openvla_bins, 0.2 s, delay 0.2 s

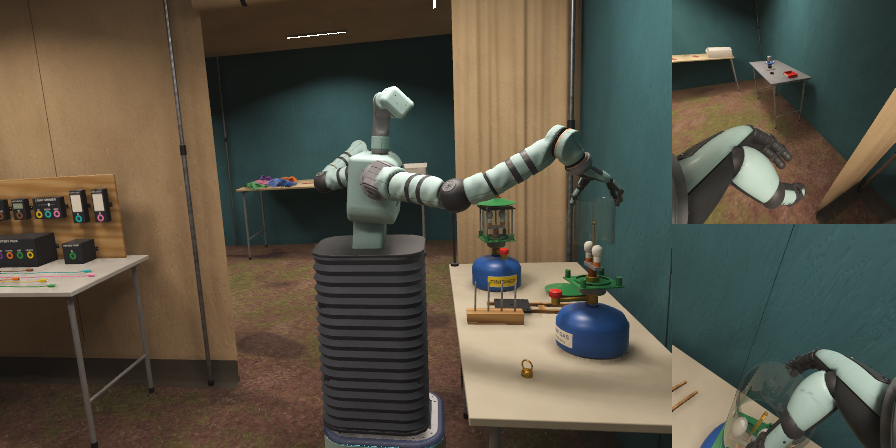R 675 -58 1350, 13 86 49, 98 -4 -20, 81, tips 13 -14 101, 18 93 103, 4 91 105. L 254 -226 2480, 64 74 -18, -27 1 -96, 30, tips 13 -18 104, 18 -61 105, 3 -60 105. Base. Camera 638, -7 -98 -18

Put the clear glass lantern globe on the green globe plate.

130 152 132 128 128 128 248 128 127 128 128 128 128 128 128 128 128 128 128 128 128 128 96 128 128 128 128 128 128 128 128 128 128 128 128
